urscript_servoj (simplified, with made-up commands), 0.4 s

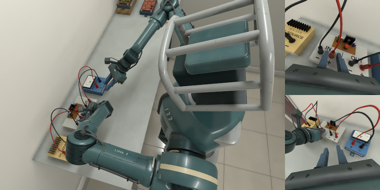R joints 106 61 -124 127 -134 30 -128, 470 -148 167, 57 48 -67, 64 -77 1, 26. L joints 96 0 -133 87 -138 65 -55, 576 25 65, 77 14 -63, 17 -99 -1, 26. Torso joints 450. Base. Camera 120 282 909, 17 -48 -86, -97 -25 -5
right: servoj([1.8524, 1.0638, -2.1579, 2.2146, -2.3433, 0.5275, -2.2416])
right: rq_move(194)
left: servoj([1.6762, 0.0008, -2.3213, 1.5190, -2.4071, 1.1406, -0.9607])
left: rq_move(194)
set_torso([0.450])
set_base([0.000, 0.000, 0.0000])

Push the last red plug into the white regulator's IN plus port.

right: servoj([1.8513, 1.0639, -2.1575, 2.2149, -2.3447, 0.5278, -2.2408])
left: servoj([1.6950, 0.0039, -2.3131, 1.5689, -2.4032, 1.1714, -0.9427])
